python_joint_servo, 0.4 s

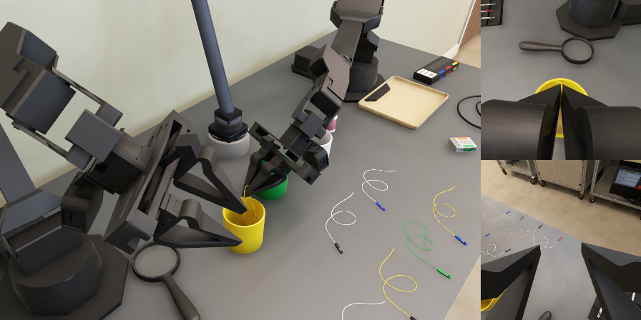R joints -4 -34 119 36 58 134, 365 -389 1109, 62 46 -63, 57 -82 -4, 40. L joints 69 44 56 38 45 125, 220 -186 918, -19 -72 -67, -97 25 0, 0. Camera 562 -603 1422, -51 59 -63, 75 66 1
right.servo_j([-0.065, -0.601, 2.076, 0.625, 1.012, 2.336])
right.gripper.move(0.040)
left.servo_j([1.200, 0.760, 0.980, 0.667, 0.780, 2.186])
left.gripper.move(0.000)

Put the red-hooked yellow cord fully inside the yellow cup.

left.servo_j([1.200, 0.774, 0.971, 0.667, 0.784, 2.182])
